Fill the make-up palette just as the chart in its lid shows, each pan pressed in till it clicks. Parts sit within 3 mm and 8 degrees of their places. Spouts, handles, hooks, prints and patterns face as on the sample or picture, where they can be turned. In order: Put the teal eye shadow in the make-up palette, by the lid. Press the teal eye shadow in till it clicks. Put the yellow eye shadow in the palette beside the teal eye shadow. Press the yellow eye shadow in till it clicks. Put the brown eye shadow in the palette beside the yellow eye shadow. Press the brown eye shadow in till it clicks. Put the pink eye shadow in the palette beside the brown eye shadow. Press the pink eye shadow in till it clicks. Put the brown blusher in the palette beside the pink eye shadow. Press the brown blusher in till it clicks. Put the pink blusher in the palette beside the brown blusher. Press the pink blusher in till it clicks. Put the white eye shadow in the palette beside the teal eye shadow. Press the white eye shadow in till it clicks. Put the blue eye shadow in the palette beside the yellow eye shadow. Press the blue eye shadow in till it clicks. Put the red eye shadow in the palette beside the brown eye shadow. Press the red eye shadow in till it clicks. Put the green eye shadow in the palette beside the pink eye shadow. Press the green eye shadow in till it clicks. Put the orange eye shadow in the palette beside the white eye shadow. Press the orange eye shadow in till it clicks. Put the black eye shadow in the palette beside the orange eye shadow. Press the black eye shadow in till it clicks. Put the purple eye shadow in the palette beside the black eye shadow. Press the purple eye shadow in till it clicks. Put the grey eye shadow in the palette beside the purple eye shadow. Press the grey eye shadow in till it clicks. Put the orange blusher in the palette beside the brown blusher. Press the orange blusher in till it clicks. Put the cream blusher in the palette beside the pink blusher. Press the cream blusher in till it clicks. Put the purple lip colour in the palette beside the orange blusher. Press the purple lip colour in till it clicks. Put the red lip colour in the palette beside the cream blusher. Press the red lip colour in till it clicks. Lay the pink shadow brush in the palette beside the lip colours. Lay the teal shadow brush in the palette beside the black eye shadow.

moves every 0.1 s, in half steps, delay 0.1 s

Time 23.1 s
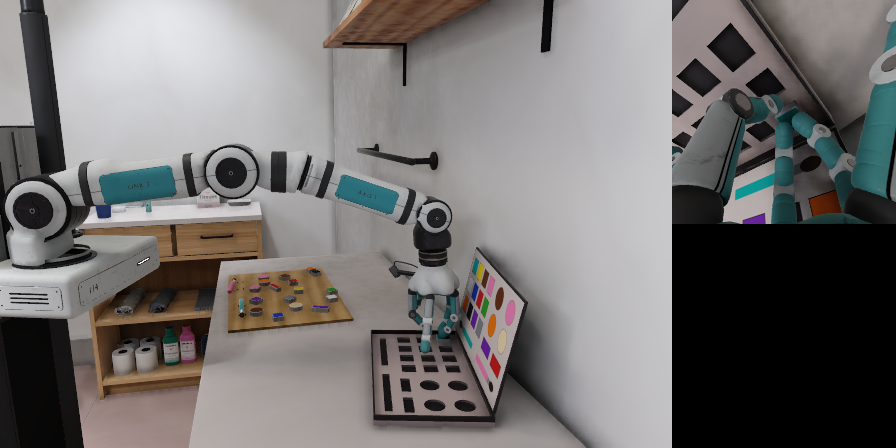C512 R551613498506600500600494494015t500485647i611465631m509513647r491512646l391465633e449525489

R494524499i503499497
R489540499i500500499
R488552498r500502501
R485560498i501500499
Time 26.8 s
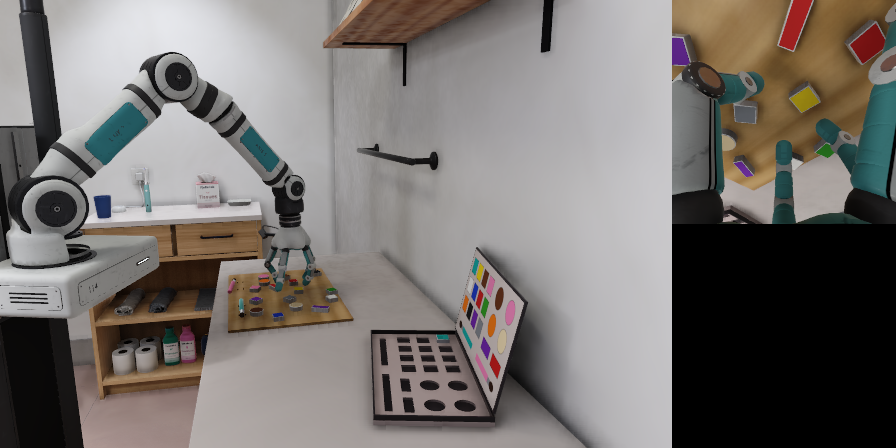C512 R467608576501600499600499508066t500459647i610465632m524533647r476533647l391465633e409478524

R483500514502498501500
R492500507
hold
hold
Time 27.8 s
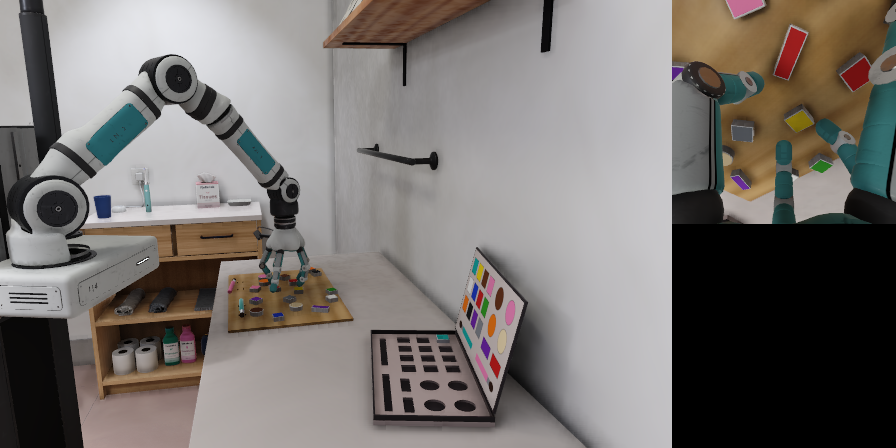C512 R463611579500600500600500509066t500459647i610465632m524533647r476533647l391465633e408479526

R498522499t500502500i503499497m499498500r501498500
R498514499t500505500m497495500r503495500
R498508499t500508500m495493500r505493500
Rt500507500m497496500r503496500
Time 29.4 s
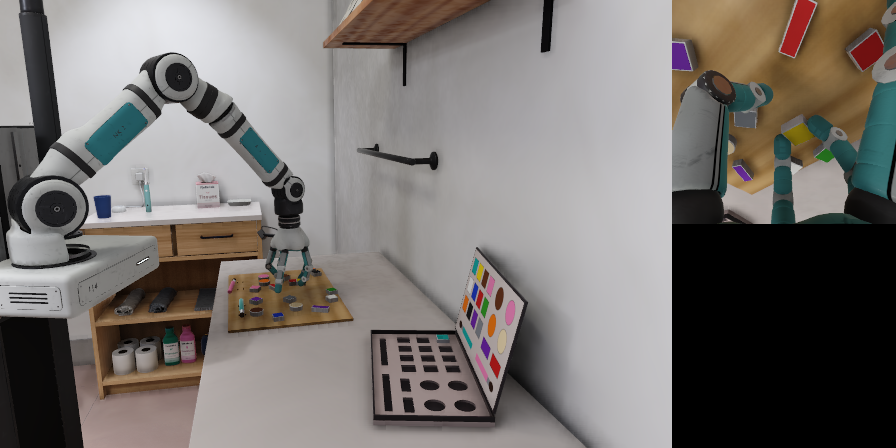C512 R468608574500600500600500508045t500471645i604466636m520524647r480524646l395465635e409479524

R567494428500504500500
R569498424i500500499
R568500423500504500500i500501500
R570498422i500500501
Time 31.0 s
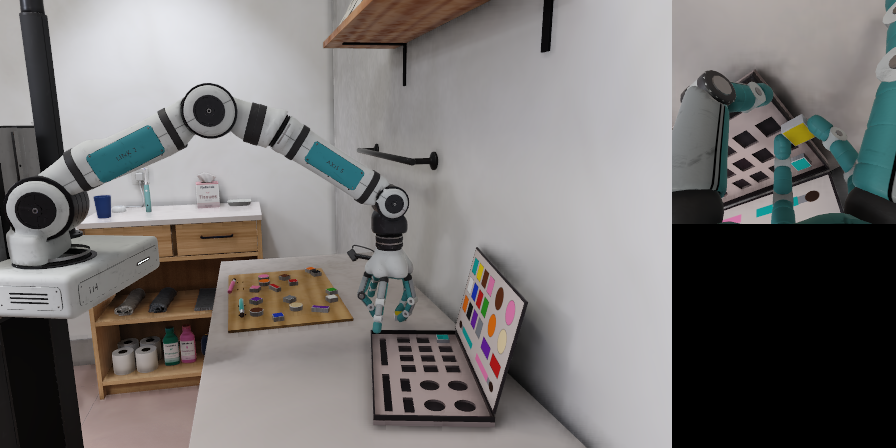C512 R529608508500600500600500498045t500471645i603466636m520524647r480524646l397466637e438497494

R566502429501504498500
R558508436501504498500
R547512444
R535514458498502499500
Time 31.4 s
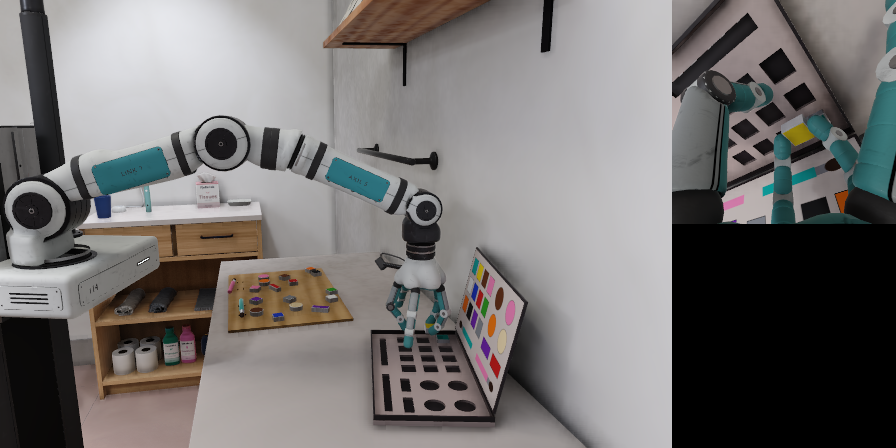C512 R543609493500600500600500496045t500471645i603467636m520524647r480524646l397466637e445512487

R524512472
R513510484501502498500
R505506491
R500502496
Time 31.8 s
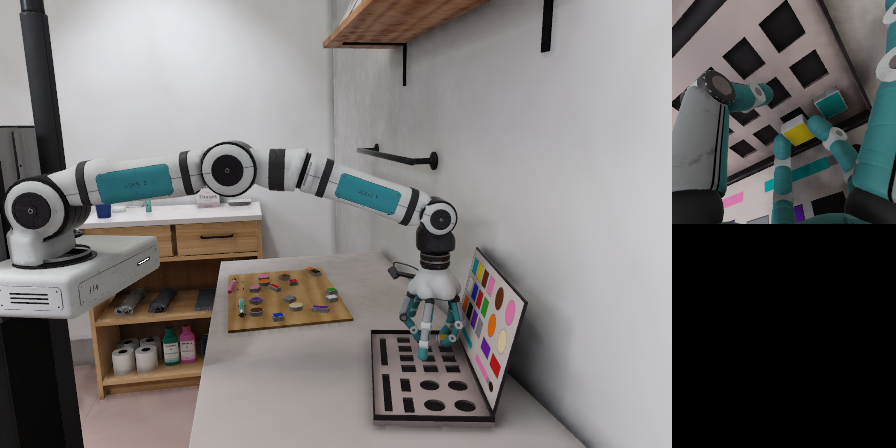C512 R548612488500600500600500494045t500471645i603467636m520524647r480524646l397466637e449523484

hold
hold
hold
R496504498
R496510498
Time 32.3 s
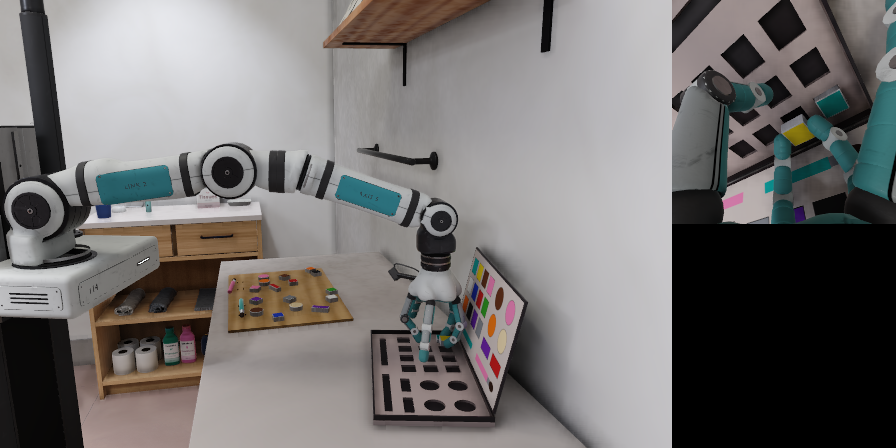C512 R548612487500600500600500494045t500471645i603467636m520524647r480524646l397466637e449524484

R496512498
R498508499
R498506499
R496502498
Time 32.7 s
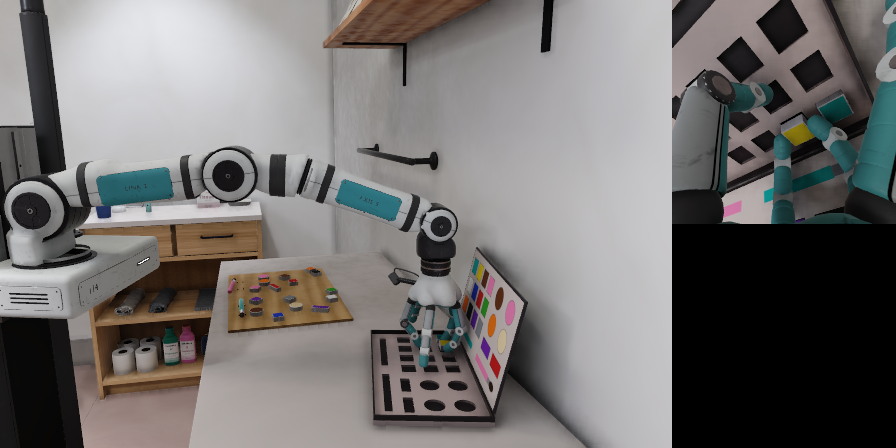C512 R548615487500600500600500494045t500471645i603467636m520524647r480524646l397466637e449526484

hold
R496498498
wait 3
R496500498t500499501i502499499m498500500r502500500l498499498
Rt500495501i506498496m501504500r499504500l494498495
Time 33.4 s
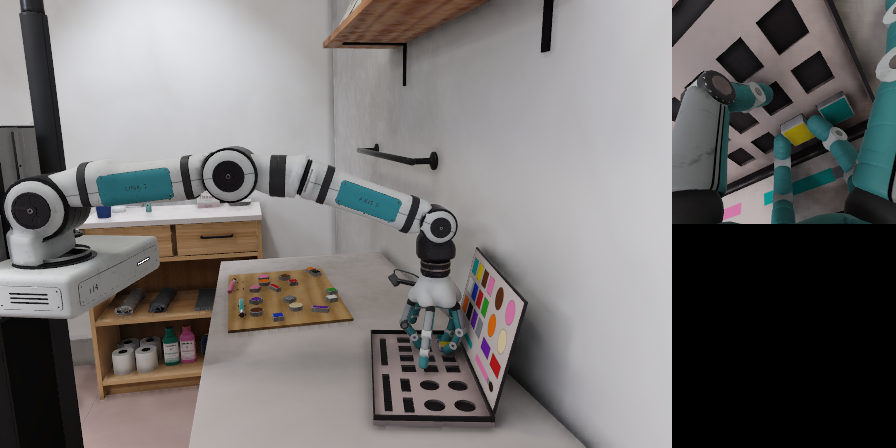C512 R548616487500600500600500494045t500471645i603466636m520524646r480524646l397466637e449526484

Rt500492501i508497494m502506500r498506500l491497493
Ri507498494m503507500r497507500
Rt500495500m502506500r498506500
Rt500496500m502504500r498504500
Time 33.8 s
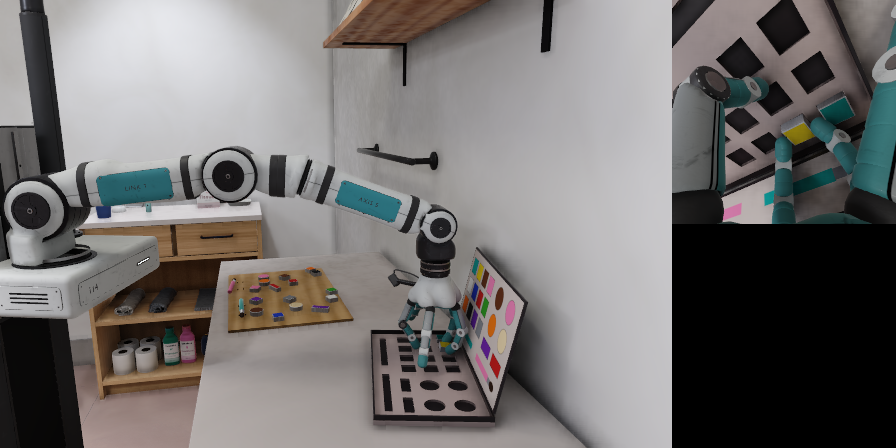C512 R548616487500600500600500494055t500464646i611464630m521529646r479529646l388463630e449526484

R498496499t500500501m500500501r500500501
R498486499t500505501m497496501r503496501
R498474499t500510500m495492500r505492500
R498476499t500512500m493490500r507490500
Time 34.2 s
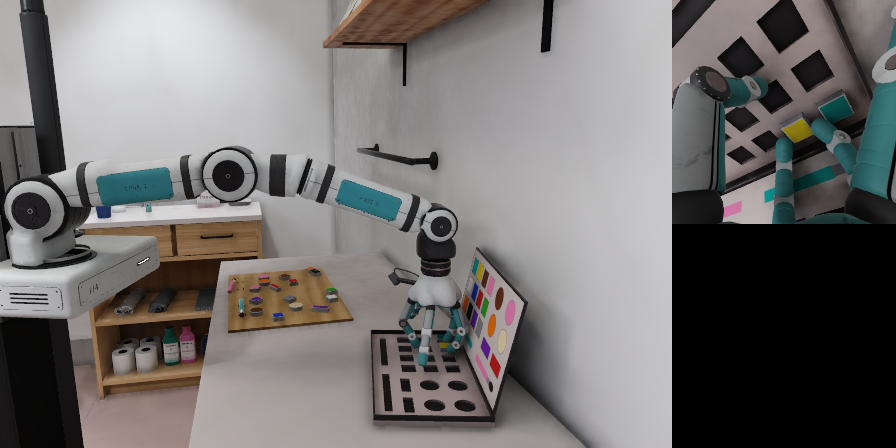C512 R548614487500600500600500494054t500465647i612464630m520529647r479529647l388463629e449526484

R498488499499500497500t500512500m493490500r507490500
R501494498500500496500t500511500m493490500r507490500
R501494498500500496500t500506500
R499496497500500496500t500504498i499500500m498497498r502497498l501501501
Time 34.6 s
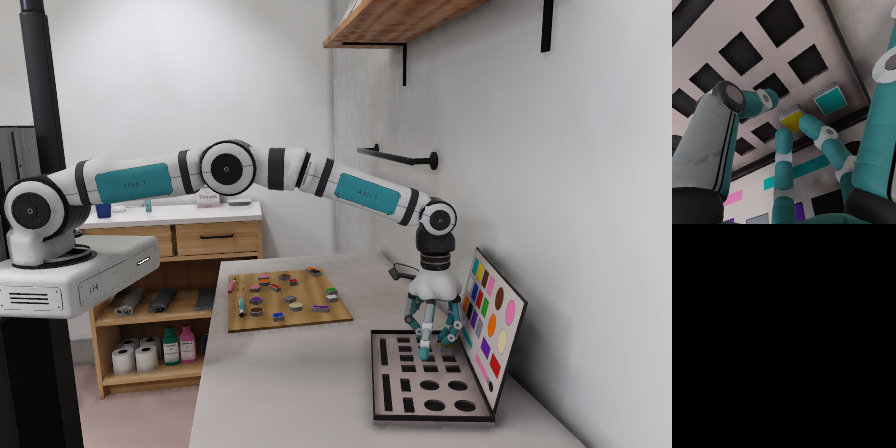C512 R549612487502600500600498494027t500479647i612464630m512518647r487518647l388463629e448523484

R500496500500500496500t500502500i501499499m499498500r501499500l500500499
R501496498500500496500t500504500m498497500r502497500l499500499
R501500498499500497500t500502499i502499498m499498499r501498499l501500500
R501502498499500497500t500501500i502500498m500499500r501499500l499500499
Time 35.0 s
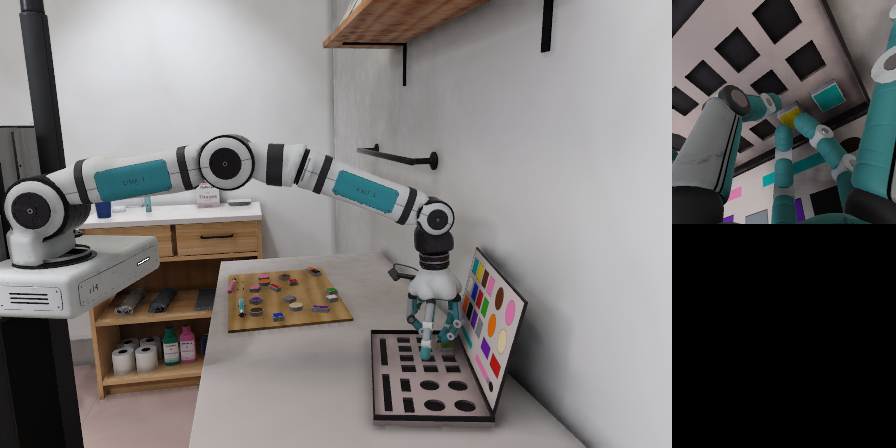C512 R549612487505600500600495494019t500483647i611464631m510514647r489515647l388463629e448520484

R501502498i501500499m500499500
R501502498t500502500i499500501m499498500r501499500l501500501
R501502498t500500501i501500499m499500500r501500500l499500500
R500506500t500501499m499499499r501499499
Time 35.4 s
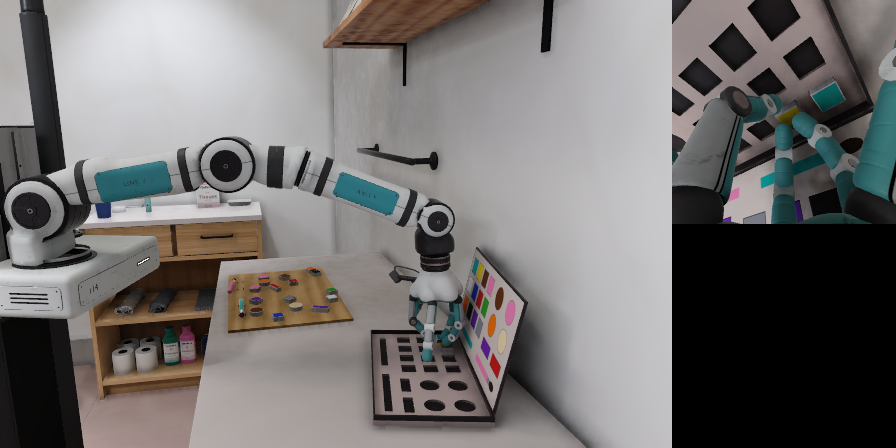C512 R550613487506600500600494494016t500484646i612463630m509513646r490514646l388464630e448521484

R498512499t500502499i499501501m499499499r501498499l503501503
R494524499t500501500i502499498m501500500r499500500l501500500
R490538497t500502499i501499499m499500500r501499500l501500501
R488550498i500499500l503501502
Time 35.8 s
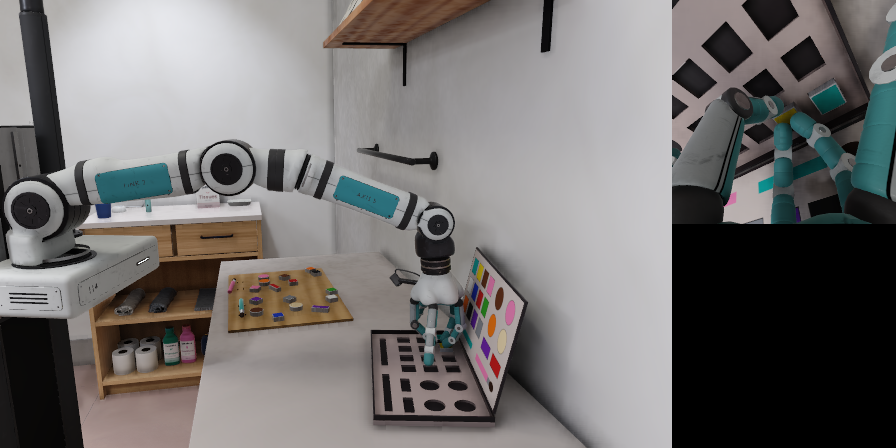C512 R551614487507600500600492494013t500486646i610464632m509511644r491511644l389464631e448523484

R485558498t500501499i498501502l505502504
R480560498m499502502
Ri498501502r501503503l504501503
hold
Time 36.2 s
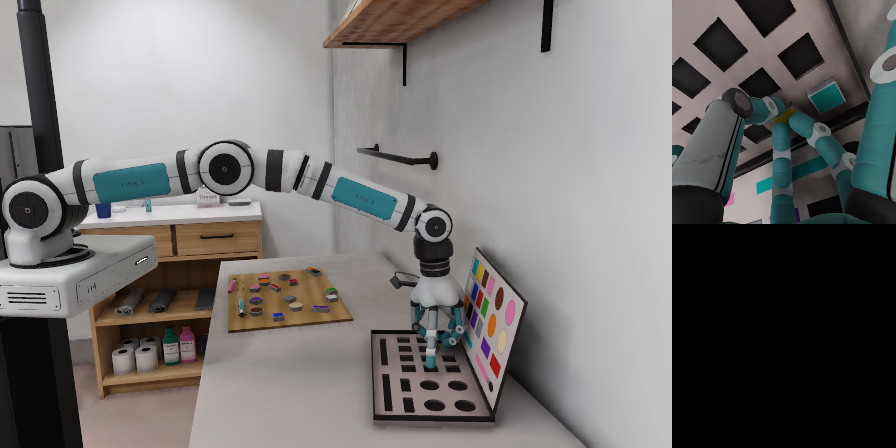C512 R552615487510599500599490494010t500487645i609465633m509508642r490509642l393466634e449523484

Ri499500501l502501502
R479556497
R479544497l501500501
R479528497l501500501
R480504498
R481480501r500502502
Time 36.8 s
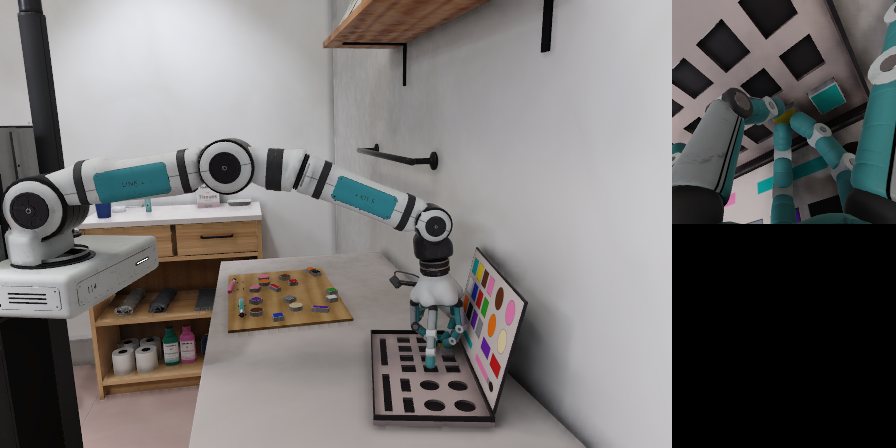C512 R551615487509600500599491494011t500487645i608465634m509510644r491511644l396466636e448522484

R482464508500502504500t500493502i501500499m503505502r496505502l498499498
R480452516502506501500t500481503i503499497m510515502r489514502l494498495
R466466536502510501500t500474501i504499496m515520501r486519501l492497493
R451486555501510503500t500479500i504499496m513517500r488516500l493498494
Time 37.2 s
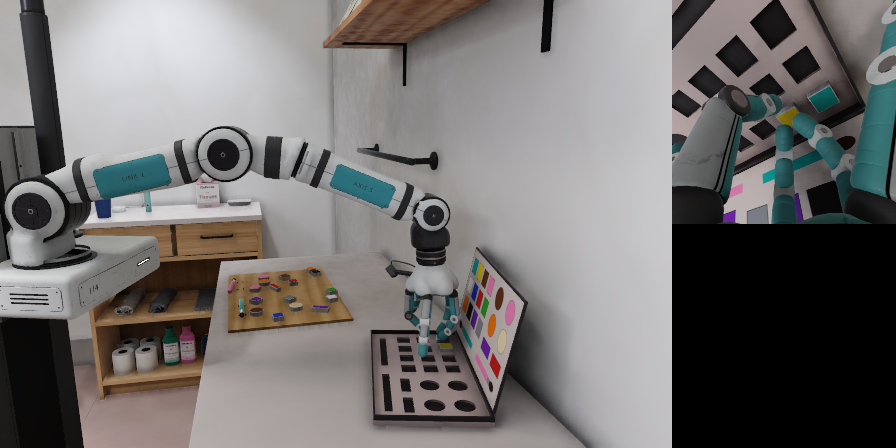C512 R548609490506600500600494492024t500480647i608465634m511516646r488517647l394466635e446515485

R439498574499510502500m508511500
R432498581500512500500
R429496587502512501500
R428498588502512501500
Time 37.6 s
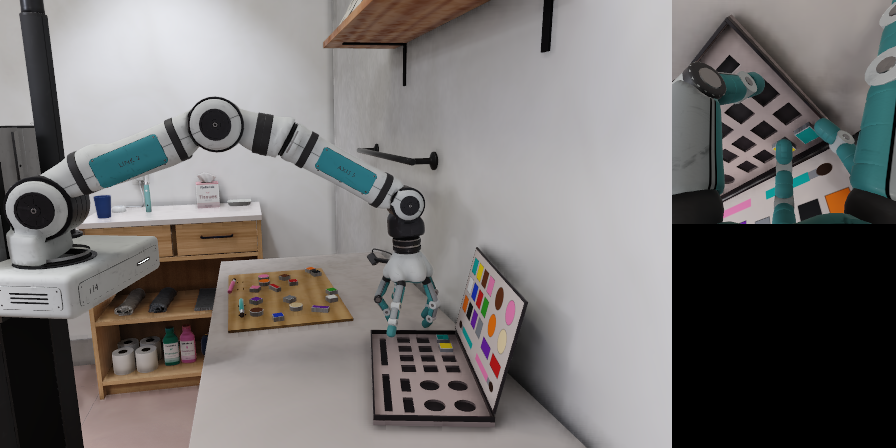C512 R536607505506600499599494484064t500459647i608465634m524532647r477532647l388464630e441501492

R428498588501512503500
R427498587501510503500
R427498587502510501500
R428498588502512501500
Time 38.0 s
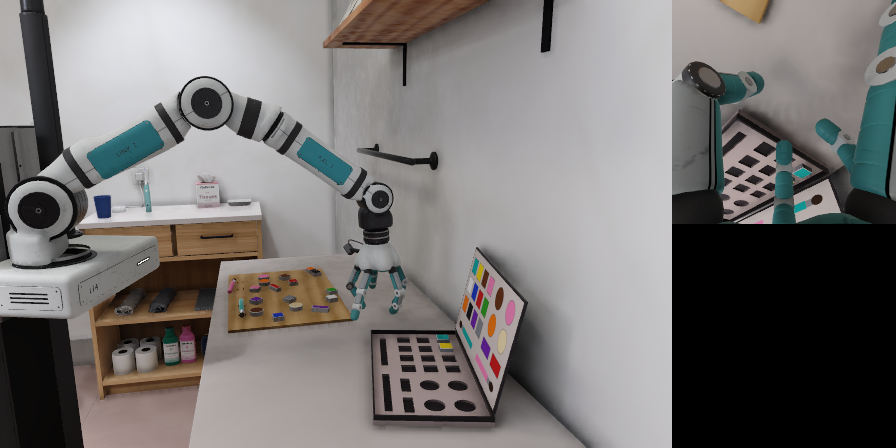C512 R521607525505600499597495476065t500459647i608465634m524533647r476533647l388464629e434492501

R429498587501512503500
R429498587501512503500
R428498588502512501500
R427498587502510501500
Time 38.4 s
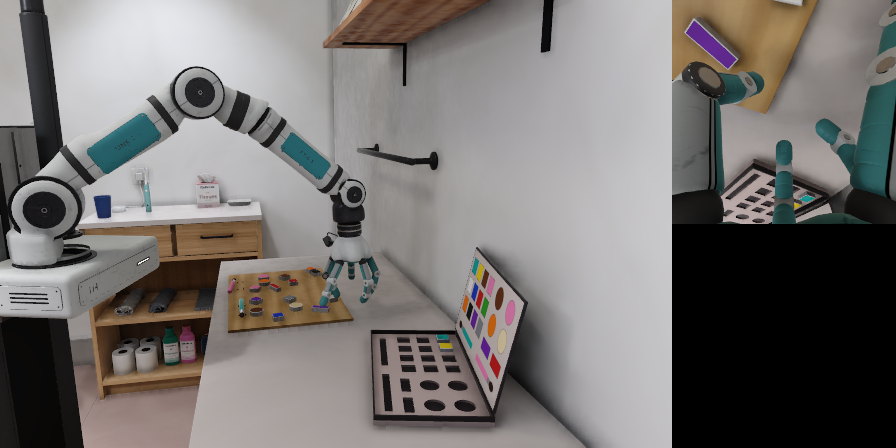C512 R506607544504600499594496467065t500459647i608465634m524533647r476533647l388464629e427487510

R427498587502510501500
R428498588504512502500
R428498588503512504500
R429498587501512503500
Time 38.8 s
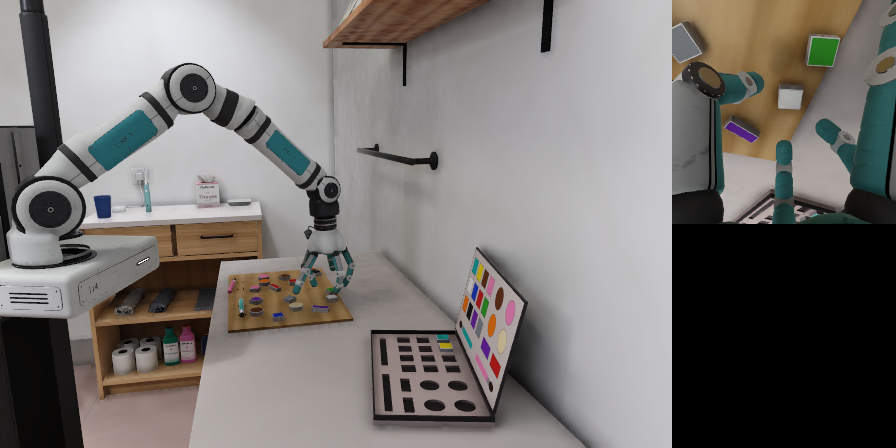C512 R491607564503600500591497459065t500459647i608465634m524533647r476533647l388464629e420485519

R429498587500510500500
R428498588502510501500
R428498588502512501500
R429498587501512503500
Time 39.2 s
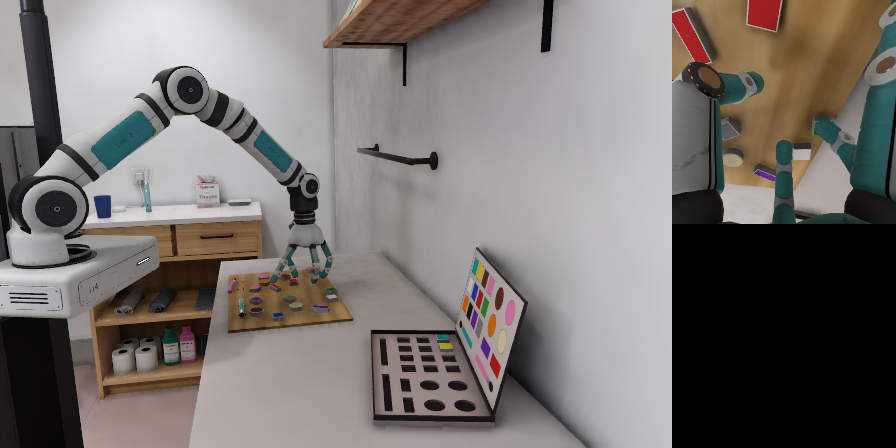C512 R476607584502600500587498451065t500459647i608465634m524533647r476533647l388464629e413485528

R430498585501510503500
R432498581502510501500
R440500572502512501500
R448500561502512501500
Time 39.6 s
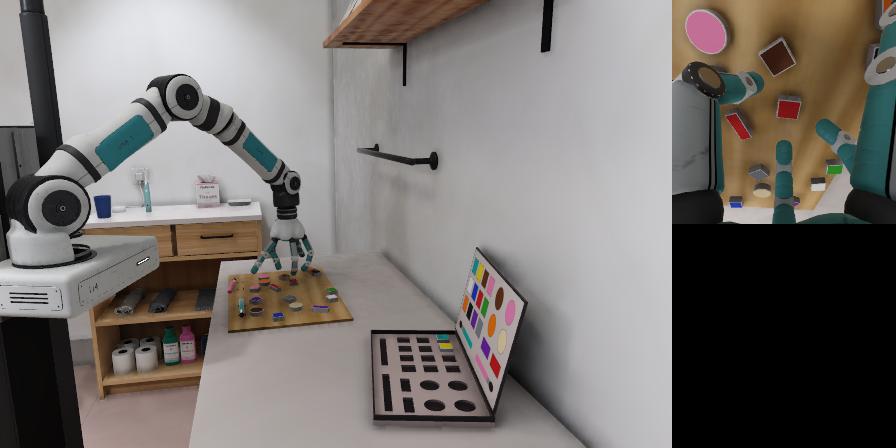C512 R461608603501600499583499444065t500459647i608465634m524533647r476533647l388464629e407488537

R461500545502510501500
R472500530502508501500
R484500516
R492500507
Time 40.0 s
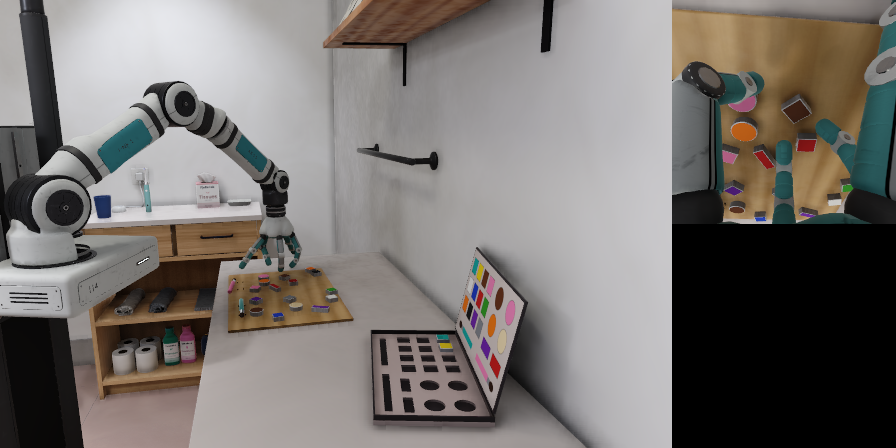C512 R453608614500600500578500437065t500459647i608465634m524533647r476533647l388464629e403491542

R497498501500500500500
R498498499
hold
hold
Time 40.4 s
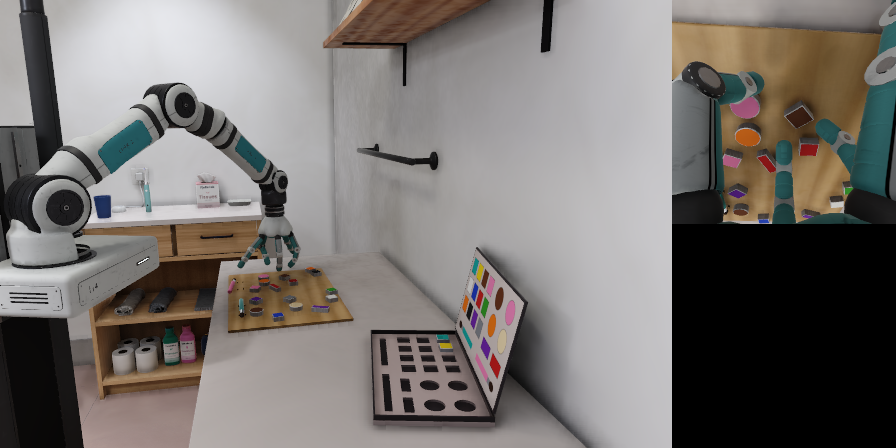C512 R452608615500600500578500437065t500459647i608465634m524533647r476533647l388464629e403492543

hold
hold
R499498497
R501498498
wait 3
R497514496
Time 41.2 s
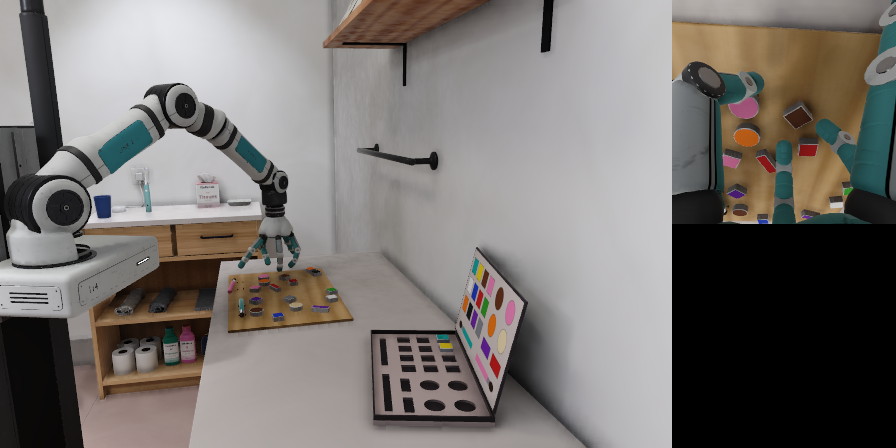C512 R452608615500600500578500437065t500459647i608465634m524533647r476533647l388464629e403492543

R497528496500498500500
R496530498
R498522499t500502500i505498495m499498500r501499500
R498514499t500505500m497496500r503496500
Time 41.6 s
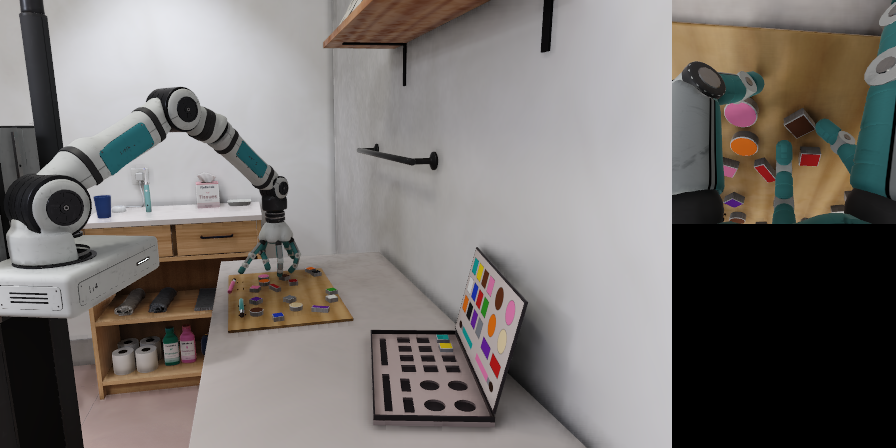C512 R452613615500600500578500438065t500459647i608465634m524533647r476533647l388464629e404494544

R498506499t500509500m495493500r505493500
R498500499t500505500m497496500r506492500
Rt500505500m497496500r503496500
R499498497t500501500m499499500r500499500
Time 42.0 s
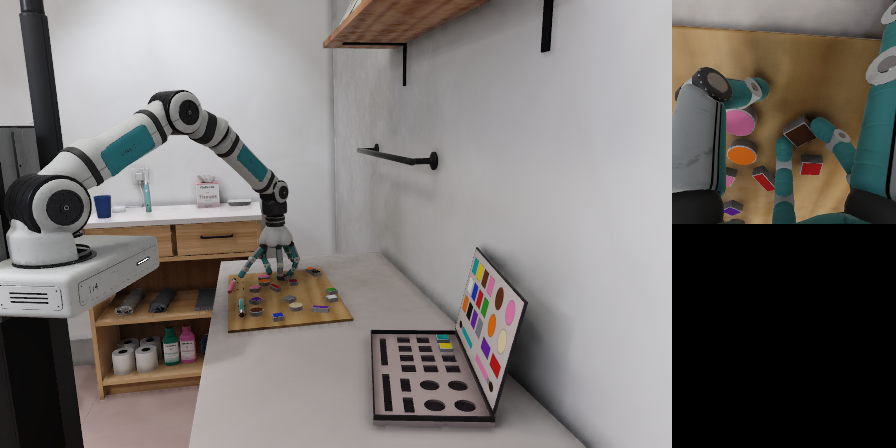C512 R452616615500600500578500438052t500466647i609465633m520528647r480528647l388464629e405496545

Rt500503499i503499498m498498499r501499499l502501502
Ri501500499l505501504
Rt500503499i500501500m497497499r502498499l506502505
Ri498501502l506502505
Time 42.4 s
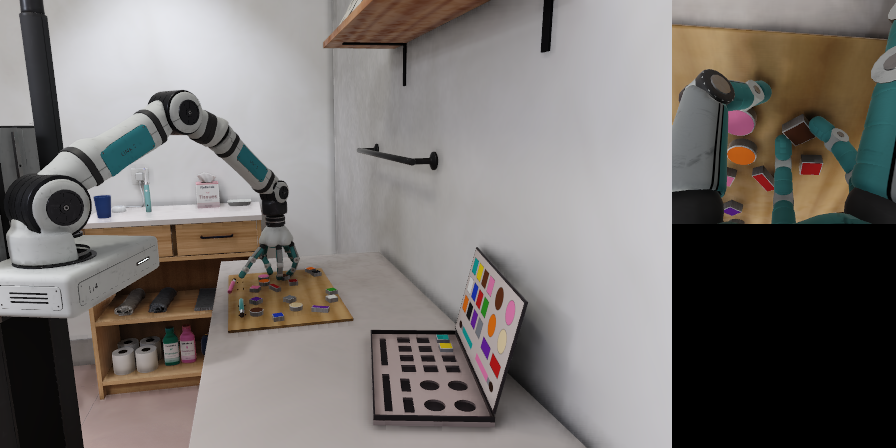C512 R452616615500600500578500438048t500469646i610464632m520526646r480526646l389464631e405496545

R498494499i496501503
R498484499l503501502
R500474496i498500501l502501502
R504464489500496500500i498501502
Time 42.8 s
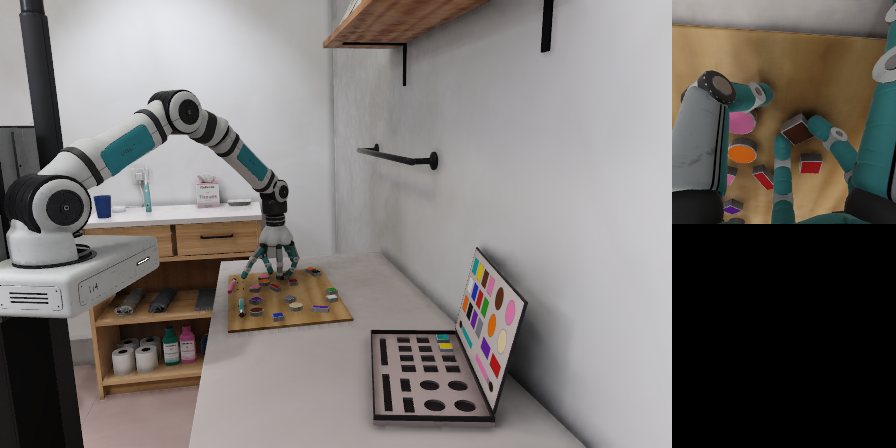C512 R452615615500600500578500438045t500471646i606466635m519524646r480525646l395466636e404495544

R515464474500494500500
R530474455500492500500i498501502
R542486436500490500500i501500499
R552492422500490500500i502499498
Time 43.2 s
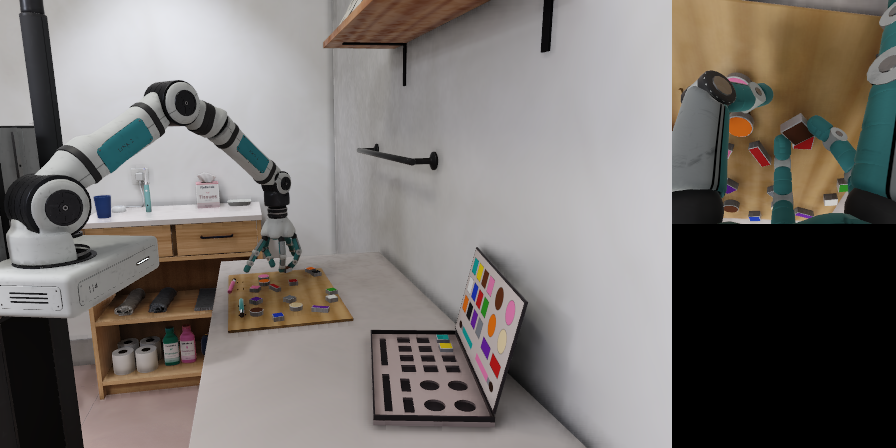C512 R455609612500600500580500440045t500471645i605466636m519524646r480525646l396467637e405490540

R560496412500490500500i502499498
R565498408500490500500i499500500
R563498407500488500500i498501502
R562498409498488499500
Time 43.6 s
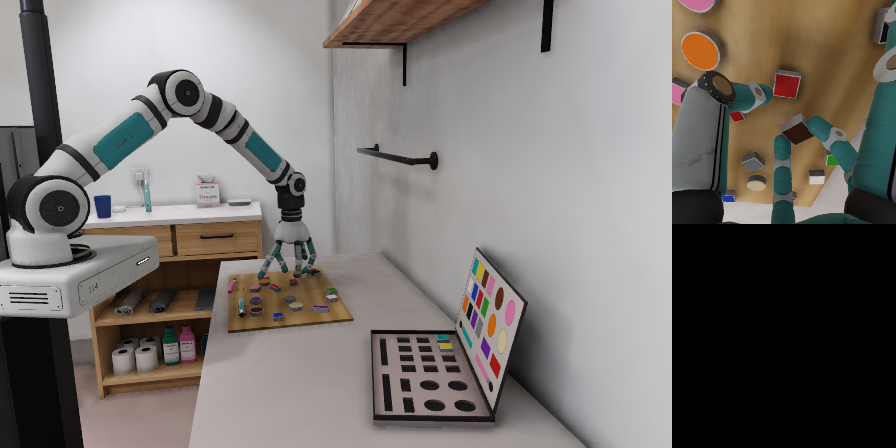C512 R468608592500600500585500447045t500471645i606466635m519524646r480525646l396467637e411486531

R562498409498490499500
R562498409500490500500i501499499
R562498409500490500500i503499497
R562496409498490499500
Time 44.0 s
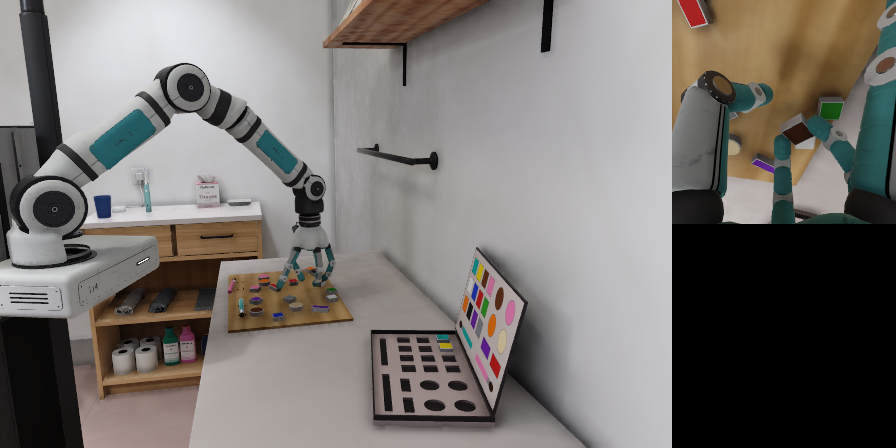C512 R482608572500600500589501455045t500471645i605466637m519524646r480525646l396467637e417484522

R562496409498490499500i501500499
R562498409499490497500i497501502
R562498409501490498500
R562498409500490500500
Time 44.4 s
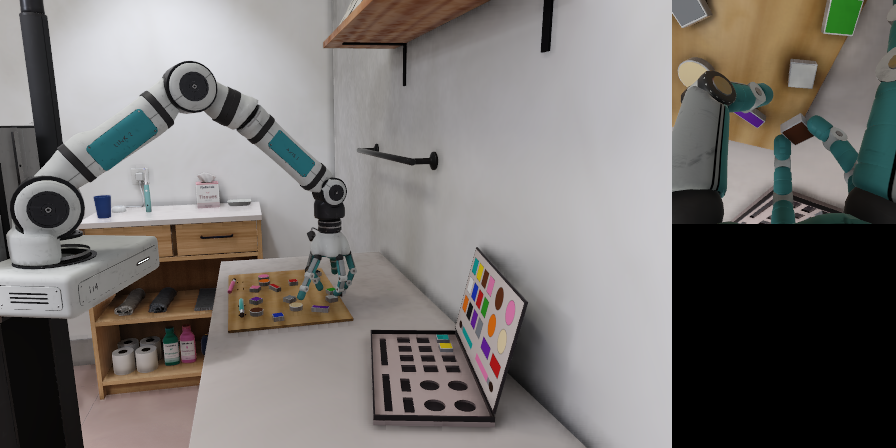C512 R496608552500600500592500462045t500471645i606466635m519524646r480525646l396467637e423484513

R562498409498490499500
R562498409498488499500
R562496409500488500500
R562498409500490500500
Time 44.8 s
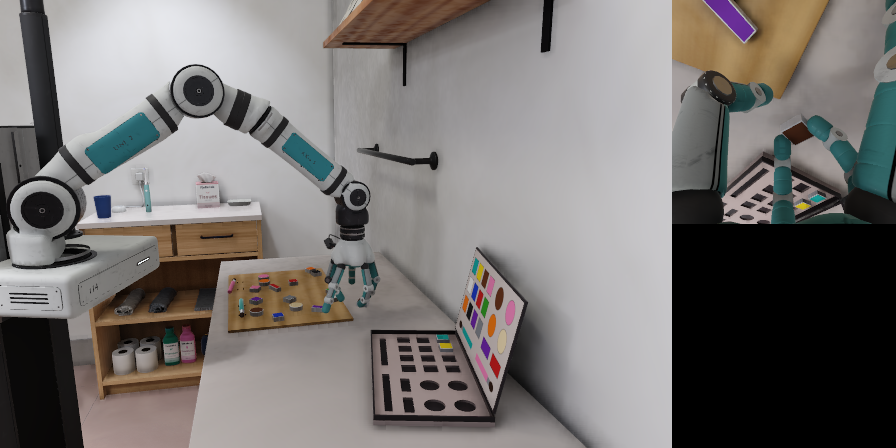C512 R510608532500600500595500470045t500471645i604467637m519524646r480525646l396467637e429488504

R562498409499490497500
R562498409498490499500
R562498409500490500500
R562498409501490498500
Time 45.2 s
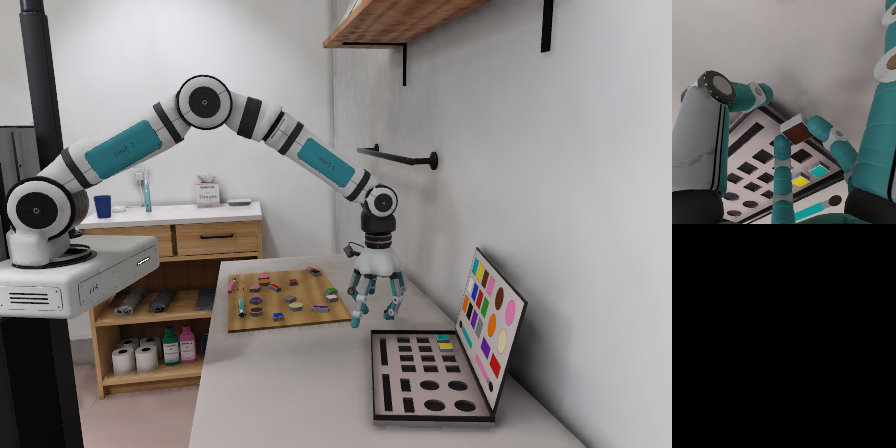C512 R523608512500600500597500478045t500471645i604467637m519524646r480525646l396467637e436494495

R561498410499490497500
R560500412498490499500
R557504417500490500500
R550508427500490500500
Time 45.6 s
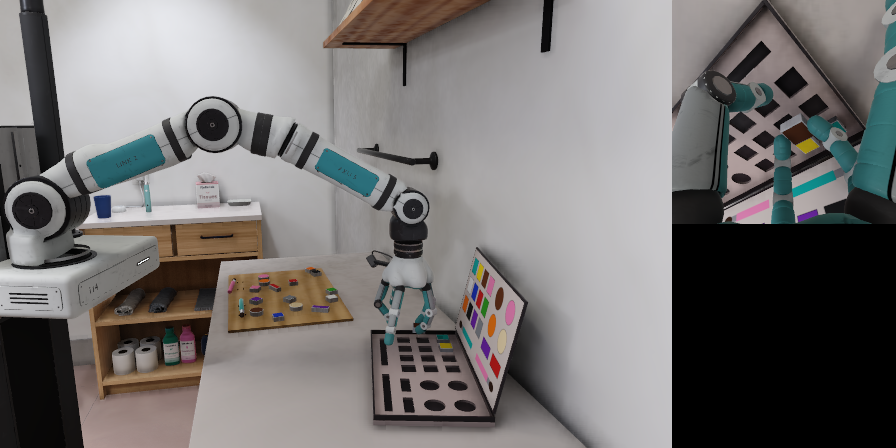C512 R537608492500600500599500485045t500471645i604467637m519524646r480525646l396467637e443505486

R537512441499490497500
R527514455499490497500
R518512471
R509510484500498500500
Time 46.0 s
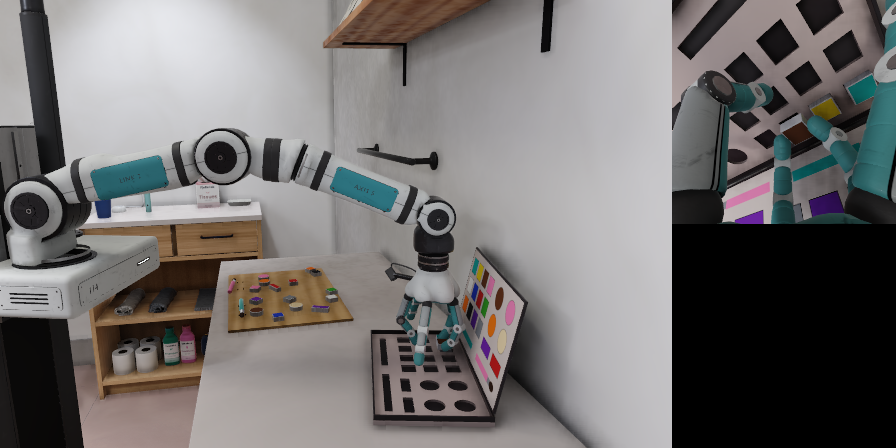C512 R545610480500600500600500492045t500471645i604467637m519524646r480525646l396467637e448519480

R502506492500498500500
hold
hold
hold
